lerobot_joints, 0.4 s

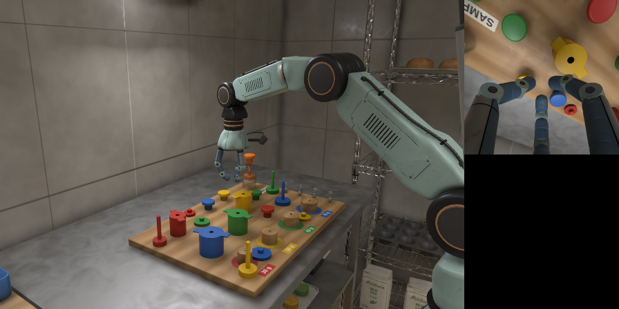R joints 10 36 60 2 73 -110, 594 -104 116, -1 0 -100, -17 99 0, 22, tips 0 -18 147, 16 10 146, -17 10 146. Torso joints 160. Base. Camera -92 721 477, 62 -74 -26, -76 -64 0
{"j1.pos": 9.9, "j2.pos": 36.1, "j3.pos": 60.0, "j4.pos": 1.6, "j5.pos": 73.2, "j6.pos": -109.7, "grip.pos": 15, "thumb_x.pos": 0.0, "thumb_y.pos": -17.8, "thumb_z.pos": 146.5, "index_x.pos": 16.4, "index_y.pos": 9.6, "index_z.pos": 146.3, "middle_x.pos": -17.0, "middle_y.pos": 9.8, "middle_z.pos": 146.4, "t1.pos": 159.8, "forward.pos": 0.0, "left.pos": 0.0, "turn_left.pos": 0.0}

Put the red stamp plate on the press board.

{"j1.pos": 1.1, "j2.pos": 41.8, "j3.pos": 49.0, "j4.pos": 0.1, "j5.pos": 78.7, "j6.pos": -108.2, "grip.pos": 4, "thumb_x.pos": 0.0, "thumb_y.pos": -10.0, "thumb_z.pos": 143.5, "index_x.pos": 6.3, "index_y.pos": 3.4, "index_z.pos": 142.3, "middle_x.pos": -6.4, "middle_y.pos": 3.6, "middle_z.pos": 142.3, "t1.pos": 159.8, "forward.pos": -0.2, "left.pos": 0.2, "turn_left.pos": 0.0}
